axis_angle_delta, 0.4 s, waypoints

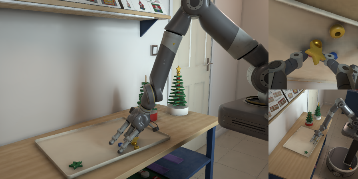R 527 308 28, 45 13 -88, -27 96 0, 17, tips 0 -25 176, 30 110 168, 0 15 177, -30 107 171. Base. Camera -318 916 482, 78 -59 -20, -60 -80 -1

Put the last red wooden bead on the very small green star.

position: 0.0 0.0 -0.1; gripper: 0.2; thumb: 0.0 1.0 -0.3; index: 0.0 -0.8 0.5; middle: 0.0 -1.2 -0.5; ring: 0.0 0.0 0.0
base: 0.0 0.0 0.0
